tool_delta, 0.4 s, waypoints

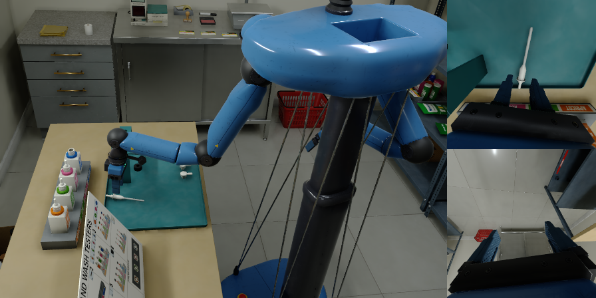R 479 1031 1510, -22 85 47, -90 0 -43, 94. L -328 1092 1247, -8 100 0, -6 0 -100, 37. Base. Camera 1160, 4 58 81, 100 -7 0

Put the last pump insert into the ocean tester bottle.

R500500500 L501501549500500500500 B500500500
